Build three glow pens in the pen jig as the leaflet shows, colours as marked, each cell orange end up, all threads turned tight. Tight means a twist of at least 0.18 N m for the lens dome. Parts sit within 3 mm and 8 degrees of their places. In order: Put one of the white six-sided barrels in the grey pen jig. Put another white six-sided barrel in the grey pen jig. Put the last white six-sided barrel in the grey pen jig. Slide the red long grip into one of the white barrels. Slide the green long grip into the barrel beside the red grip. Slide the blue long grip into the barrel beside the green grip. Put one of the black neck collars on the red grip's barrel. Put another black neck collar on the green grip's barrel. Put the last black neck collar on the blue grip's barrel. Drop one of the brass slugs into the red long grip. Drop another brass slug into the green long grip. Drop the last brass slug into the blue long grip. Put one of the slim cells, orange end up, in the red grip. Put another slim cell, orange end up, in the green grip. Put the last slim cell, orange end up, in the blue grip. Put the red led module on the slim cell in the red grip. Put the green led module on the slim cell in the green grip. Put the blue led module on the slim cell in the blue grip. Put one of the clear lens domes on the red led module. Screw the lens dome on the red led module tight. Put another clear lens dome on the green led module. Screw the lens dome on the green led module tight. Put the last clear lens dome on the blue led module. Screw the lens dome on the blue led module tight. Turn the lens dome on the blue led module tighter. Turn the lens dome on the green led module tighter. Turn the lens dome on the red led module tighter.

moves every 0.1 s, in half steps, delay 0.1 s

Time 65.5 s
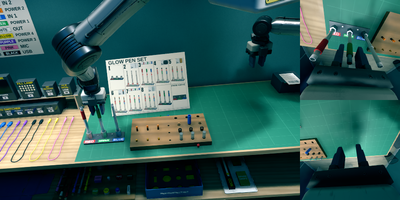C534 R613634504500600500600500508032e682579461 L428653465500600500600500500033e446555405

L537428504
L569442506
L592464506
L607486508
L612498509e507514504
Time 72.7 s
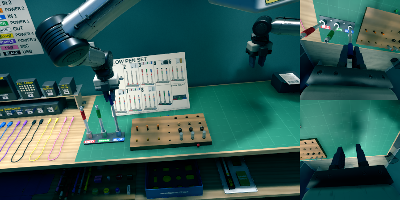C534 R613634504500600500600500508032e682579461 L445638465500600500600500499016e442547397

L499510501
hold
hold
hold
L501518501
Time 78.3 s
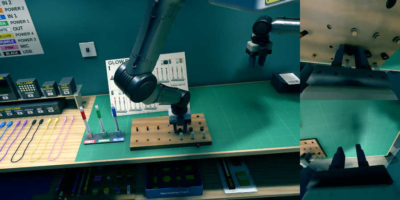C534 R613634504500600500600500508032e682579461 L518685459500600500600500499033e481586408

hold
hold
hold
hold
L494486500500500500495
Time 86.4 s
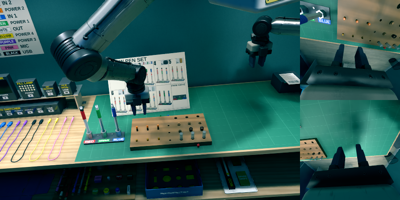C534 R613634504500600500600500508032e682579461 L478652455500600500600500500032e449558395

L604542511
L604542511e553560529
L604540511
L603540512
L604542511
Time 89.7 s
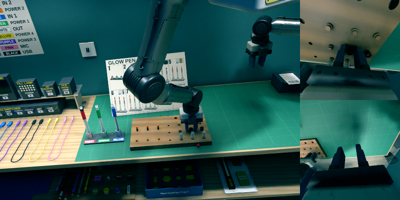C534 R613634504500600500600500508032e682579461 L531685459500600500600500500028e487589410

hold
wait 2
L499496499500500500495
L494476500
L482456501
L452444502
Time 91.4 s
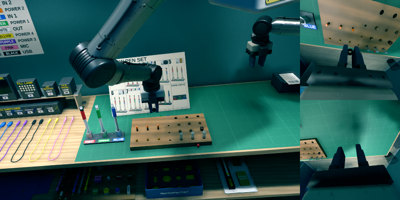C534 R613634504500600500600500508032e682579461 L488653462500600500600500500015e454565401

L408444505
L407444504
L407446504
L401454504
L398468504
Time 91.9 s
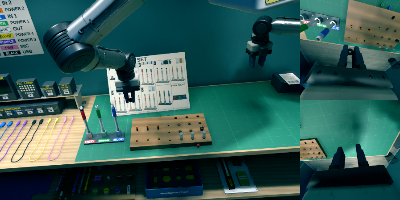C534 R613634504500600500600500508032e682579461 L467640463500600500600500500015e444550396

L394484505
L394500505
L395514504
L402522505e497502525
L433532503
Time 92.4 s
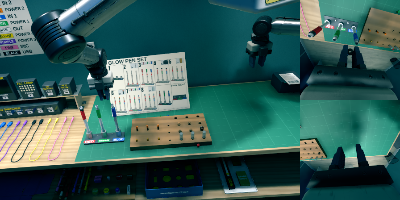C534 R613634504500600500600500508032e682579461 L437636465501600500600499500015e440545397

L466538502
L492530500
hold
hold
hold
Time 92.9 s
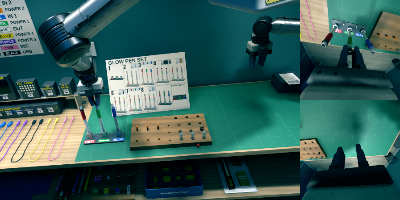C534 R613634504500600500600500508032e682579461 L428642466500600500600500500015e441548402

hold
hold
L500502500
L501506499
L501512499
L501514499
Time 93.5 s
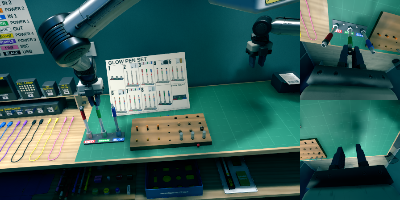C534 R613634504500600500600500508032e682579461 L428643466500600500600500500015e441548402

L500512500
L500510500
L500512500
L500512500
L500512500
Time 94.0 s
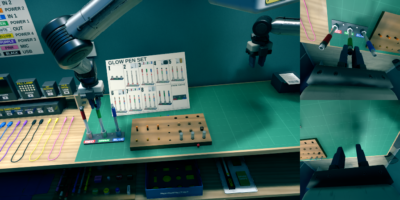C534 R613634504500600500600500508032e682579461 L428646466500600500600500500015e442550403

L500512500
L500512500
L500510500
L500506500
hold
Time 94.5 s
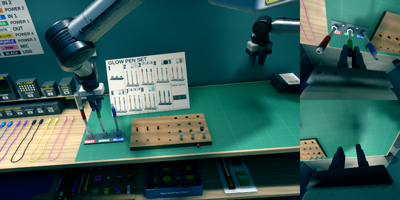C534 R613634504500600500600500508032e682579461 L428649466500600500600500500015e443552404

hold
L503502500500500500517
hold
L500502500
hold
hold
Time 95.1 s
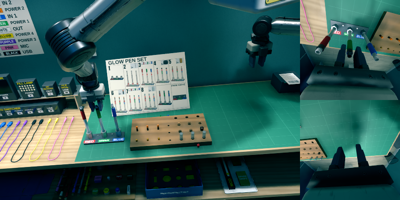C534 R613634504500600500600500508032e682579461 L428649466500600500600500500024e443552404

hold
L500498500
L503480500
L506454500
L533444499
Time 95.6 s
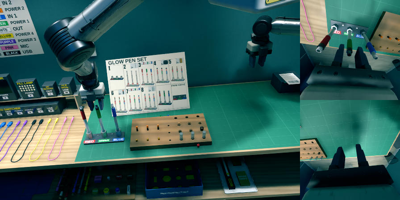C534 R613634504500600500600500508032e682579461 L429647466500600500600500500032e443551403

L572454497
L606472495
L617484495
L617496495
L616508497
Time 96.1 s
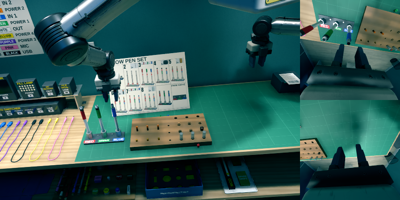C534 R613634504500600500600500508032e682579461 L450638464500600500600500500032e441546397

L615522495
L610534497e527544516
L610542497e531550520
L608544496
L609546495500502500500
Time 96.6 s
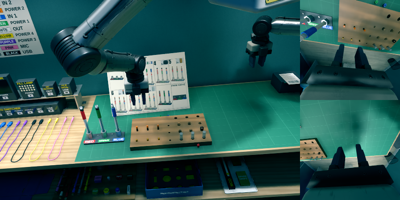C534 R613634504500600500600500508032e682579461 L478645463500600500600500500032e447556399

L608546496
L608546496
L608544496
L608544496
L608544496
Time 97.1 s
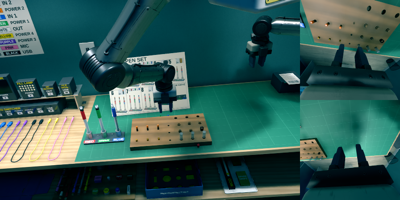C534 R613634504500600500600500508032e682579461 L503656461500600500600500500032e460572403

L606544495
L606544495e573548524
L608546496e574544526
L605544496
L582544496
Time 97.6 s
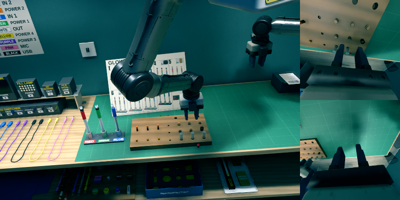C534 R613634504500600500600500508032e682579461 L531667460500600500600500499032e479585408

L550544497
L520534500
hold
hold
hold
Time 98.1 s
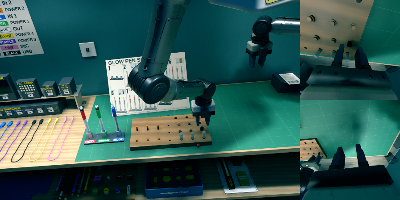C534 R613634504500600500600500508032e682579461 L543676459500600500600500499032e491590410

L497518500
L500538500
L500544500
L500536500
L497522500
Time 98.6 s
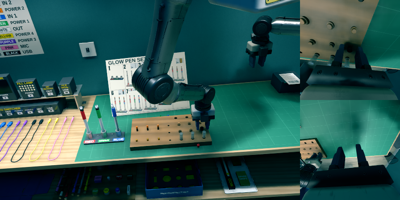C534 R613634504500600500600500508032e682579461 L543682459500600500600500500032e494591412

hold
hold
hold
L500500500500500500479
L500500500
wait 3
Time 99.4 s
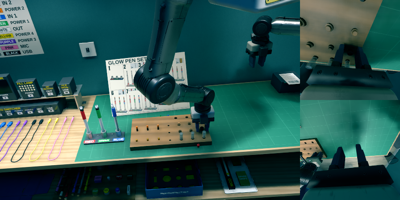C534 R613634504500600500600500508032e682579461 L543685459500600500600500499032e495592412

hold
hold
hold
L500496500500500500495
L492476500
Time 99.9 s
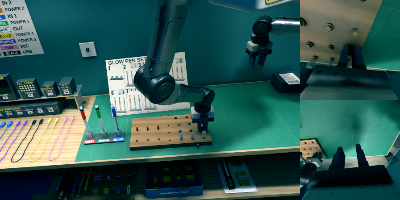C534 R613634504500600500600500508032e682579461 L543685459500600500600500499015e495592412

L479456501
L448448503e439478489
L418452504e424468487
L399456505e420462486
L398458504
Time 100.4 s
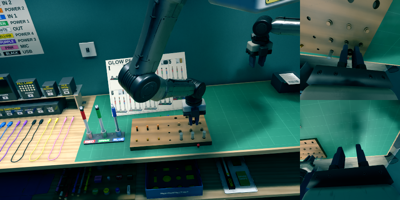C534 R613634504500600500600500508032e682579461 L533675460500600500600500499015e484588409

L399458505
L398458506
L398458506
L399456505
L398456504
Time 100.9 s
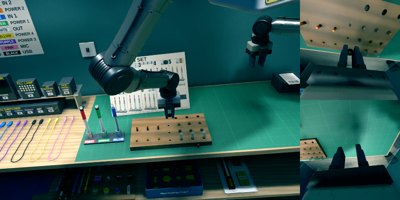C534 R613634504500600500600500508032e682579461 L505663462500600500600500499015e465576405

L398458504
L399458505e446444490
L399458505
L398458506
L398458504
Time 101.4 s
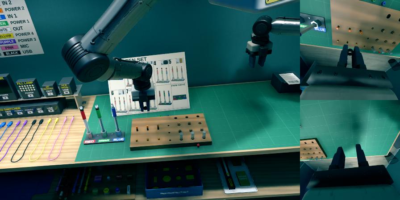C534 R613634504500600500600500508032e682579461 L481653463500600500600500499015e451562402

L399458505
L399458505
L399458505
L407464504
L431490503
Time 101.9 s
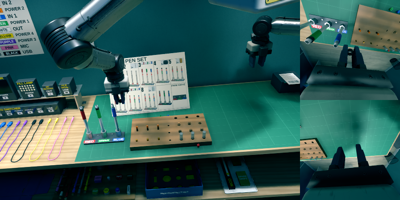C534 R613634504500600500600500508032e682579461 L453641465500600500600500499015e443550399

L462518503
L487522501
hold
L499500499
hold
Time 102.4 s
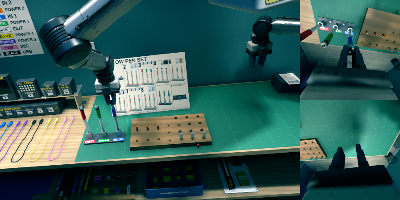C534 R613634504500600500600500508032e682579461 L445643466500600500600500499015e442549400

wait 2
L500502500
L501506499
L501510499
L501512499
L500512500
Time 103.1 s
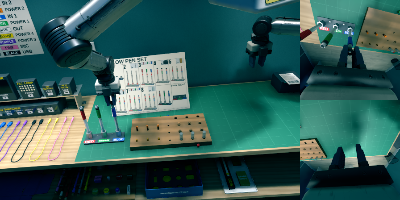C534 R613634504500600500600500508032e682579461 L446644466500600500600500499015e442549400

L500512500
L500512500
L501512501
L499512501
L499512501
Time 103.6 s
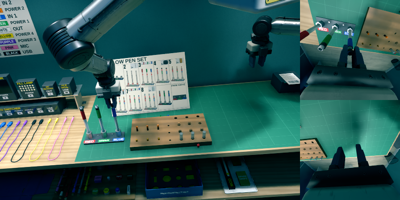C534 R613634504500600500600500508032e682579461 L446647465500600500600500499015e443551401

L500510500
L501510499
hold
hold
hold
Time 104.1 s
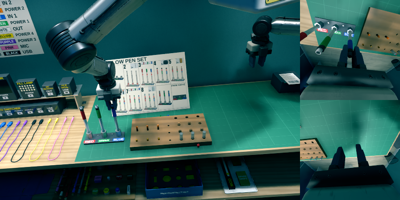C534 R613634504500600500600500508032e682579461 L445649466500600500600500499015e444552401

hold
L500502500500500500510
L500502500500500500509
hold
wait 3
L500498500
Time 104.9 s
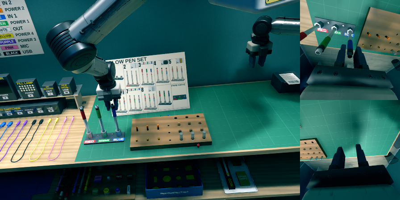C534 R613634504500600500600500508032e682579461 L445650465500600500600500499025e444553401

L501480501
L504454499
L526452481
L559474457
L576520446
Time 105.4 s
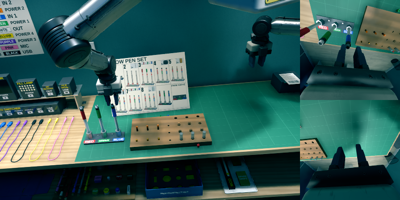C534 R613634504500600500600500508032e682579461 L447643465500600501600500500024e442549398

L566562453e519526490
L552590467e528546509
L542602471
L539604474
L534602475
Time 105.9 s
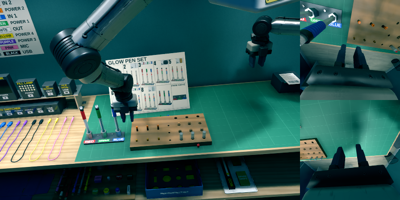C534 R613634504500600500600500508032e682578461 L463661453500600500600500499024e447556396

L527588482
L516570488
L504540496
hold
L500502500
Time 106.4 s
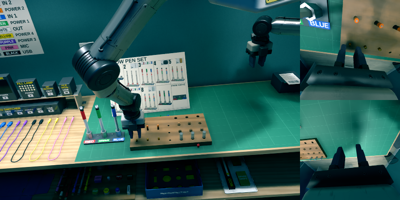C534 R613634504500600500600500508032e682578461 L468678449500600500600500499024e457568399

hold
hold
hold
L499516499
L499532499
L501536501
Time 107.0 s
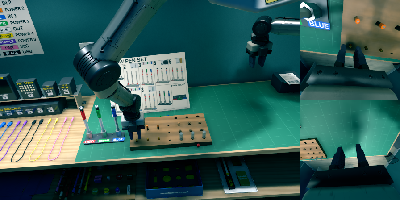C534 R613634504500600500600500508032e682578461 L468681449500600500600500500024e458569400

L501530501
L500518500
hold
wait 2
L497500500500500500483
hold
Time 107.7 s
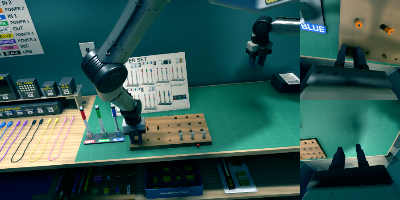C534 R613634504500600500600500508032e682578461 L468686449500600500600500499024e461573403

hold
hold
hold
hold
L500500500500500500497
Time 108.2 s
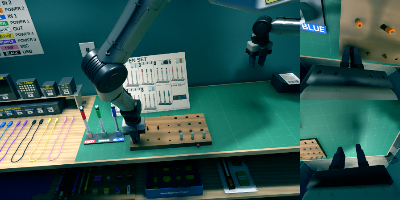C534 R613634504500600500600500508032e682578461 L468686449500600500600500499007e461573403

hold
L500486500
L497462500
L487434498
L473416495
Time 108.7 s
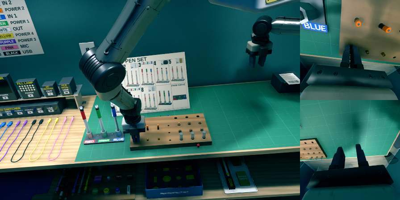C534 R613634504500600500600500508032e682578461 L468683449500600500600500499007e459571401

L455410493e445434469
L437414492e447430473
L425422491
L420426489
L417428491
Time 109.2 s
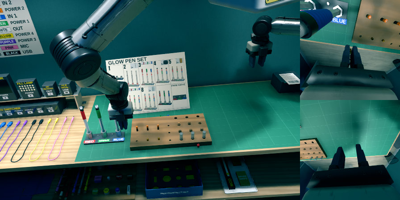C534 R613634504500600500600500508032e682579461 L457663448500600500600500499007e447554393

L415432496
L414438508
L413446522
L412456541
L413466553
